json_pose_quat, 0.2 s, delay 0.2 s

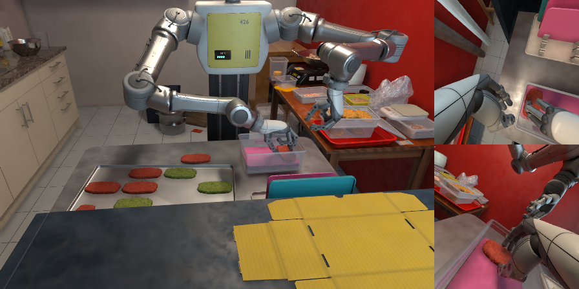R 462 154 59, -2 34 -94, -5 94 34, 37, tips 14 24 134, 26 78 135, 7 77 135, -11 43 71. L 465 245 163, -44 -57 -69, -38 -58 72, 17, tips 16 -34 134, 25 -67 135, 7 -67 135, -11 -43 71. Base. Camera 1420 -132 614, -87 4 -48, 5 100 -1
{"right": {"position": [0.462, 0.154, 0.059], "rotation": [0.008, 0.025, -0.984, -0.174], "gripper": 0.037, "thumb": [0.014, 0.024, 0.134], "index": [0.026, 0.078, 0.135], "middle": [0.007, 0.077, 0.135], "ring": [-0.011, 0.043, 0.071]}, "left": {"position": [0.465, 0.245, 0.163], "rotation": [0.366, 0.879, -0.273, -0.138], "gripper": 0.017, "thumb": [0.016, -0.034, 0.134], "index": [0.025, -0.067, 0.135], "middle": [0.007, -0.067, 0.135], "ring": [-0.011, -0.043, 0.071]}, "base": [0.000, 0.000, 0.000]}

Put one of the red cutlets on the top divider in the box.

{"right": {"position": [0.463, 0.141, 0.072], "rotation": [0.003, 0.026, -0.986, -0.166], "gripper": 0.051, "thumb": [0.012, 0.015, 0.134], "index": [0.025, 0.084, 0.136], "middle": [0.007, 0.085, 0.135], "ring": [-0.011, 0.043, 0.072]}, "left": {"position": [0.465, 0.245, 0.162], "middle": [0.007, -0.068, 0.135], "ring": [-0.011, -0.043, 0.070]}}
